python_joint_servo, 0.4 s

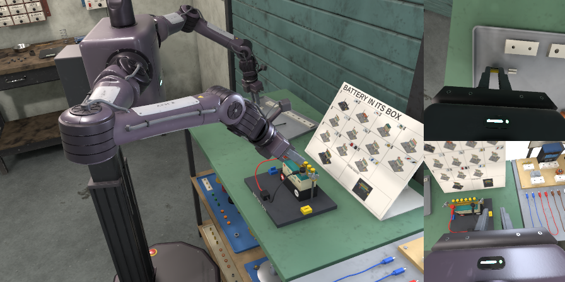R joints 44 98 -50 130 -39 -12 -76, 495 -314 266, 68 19 -71, 27 -96 0, 26. L joints 87 64 -123 71 -46 2 -50, 511 520 28, 18 10 -98, 47 -88 0, 18. Torso joints 840. Base. Camera 283 -1086 814, 0 85 -52, 100 -5 -8
right.servo_j([0.774, 1.707, -0.866, 2.266, -0.688, -0.211, -1.328])
right.gripper.move(0.026)
left.servo_j([1.522, 1.117, -2.147, 1.245, -0.809, 0.032, -0.876])
left.gripper.move(0.018)
torso.move(0.840)
base.move(0.000, 0.000, 0.000)

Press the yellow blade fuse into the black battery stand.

right.servo_j([0.774, 1.709, -0.867, 2.268, -0.686, -0.210, -1.328])
left.servo_j([1.580, 1.152, -2.131, 1.297, -0.877, 0.011, -0.873])
left.gripper.move(0.000)
